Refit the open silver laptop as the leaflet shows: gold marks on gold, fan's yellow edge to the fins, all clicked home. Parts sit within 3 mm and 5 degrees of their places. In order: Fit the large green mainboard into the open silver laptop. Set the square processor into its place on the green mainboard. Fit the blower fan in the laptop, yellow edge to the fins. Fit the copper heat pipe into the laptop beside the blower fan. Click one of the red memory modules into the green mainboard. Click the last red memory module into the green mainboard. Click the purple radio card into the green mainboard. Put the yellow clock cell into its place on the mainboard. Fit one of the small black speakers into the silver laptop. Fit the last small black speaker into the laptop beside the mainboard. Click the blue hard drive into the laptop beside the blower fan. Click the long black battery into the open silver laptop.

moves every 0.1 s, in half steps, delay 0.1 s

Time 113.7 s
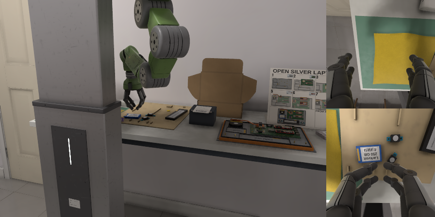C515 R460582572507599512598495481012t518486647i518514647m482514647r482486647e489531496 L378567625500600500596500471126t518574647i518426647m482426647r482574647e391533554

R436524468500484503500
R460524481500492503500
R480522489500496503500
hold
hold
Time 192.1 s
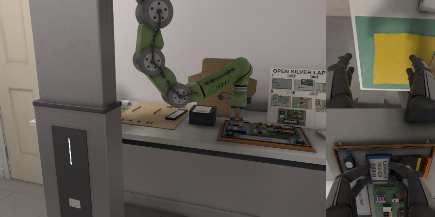C515 R578591530500600500531500595038t518472646i518526647m482526647r482469646e509551506 L378567625500600500596500471126t518574647i518426647m482426647r482574647e391533554

R499488498t500495501i500507500m500507500
R496488498t500496500i500506500m500506500
R494474505
R491460513500498500500i500501500
R473448536500492500500
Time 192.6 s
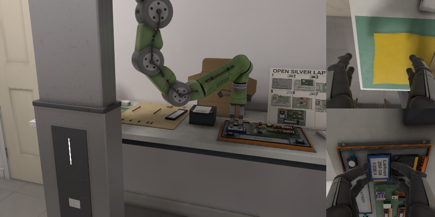C515 R578588531500600500531500595048t518468646i518532646m482532647r482468646e509550506 L378567625500600500596500471126t518574647i518426647m482426647r482574647e391533554

R454442560500484500500
R442440579500468500500
R434442589501454502500
R428450591501442502500
R425458594501436502500
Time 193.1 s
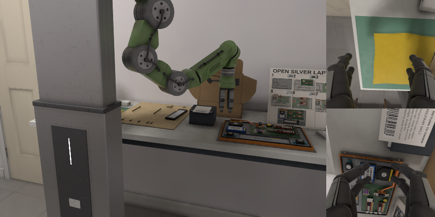C515 R568575545500600500514500599048t518468646i518532646m482532647r482468646e506539510 L378567625500600500596500471126t518574647i518426647m482426647r482574647e391533554

R419470593501430502500
R414482593501426502500
R410498588501426502500
R409508587503428500500
R407520583501432502500
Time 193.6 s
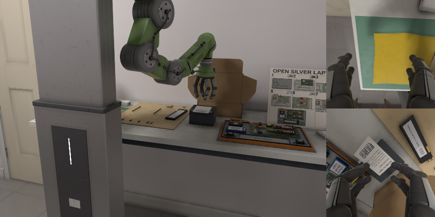C515 R545567572500600499449501586048t518468646i518532646m482532647r482468646e501531516 L378567625500600500596500471126t518574647i518426647m482426647r482574647e391533554

R409530578501438502500
R416544568501448502500
R425554554503458500500
R440558538503474500500
R457554524
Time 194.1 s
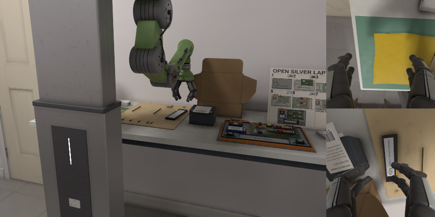C515 R523576592500600499413501549048t518468646i518532646m482532647r482468646e497537523 L378568625500600500596500471126t518574647i518426647m482426647r482574647e391533554

R478542511
R490528504
R499514498
hold
R502500499
